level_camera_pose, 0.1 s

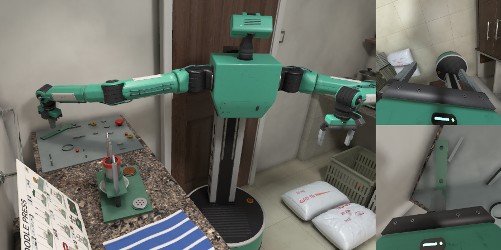R -690 756 1348, -11 97 20, 92 17 -36, 0. L 639 625 1045, 0 100 0, -100 0 -7, 110. Base. Camera 814, 2 47 88, 100 -3 0
R327689587489597520592517464000 L660656511500600500400500493110 B500500500

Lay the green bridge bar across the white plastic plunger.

R329689590495599511589509455000
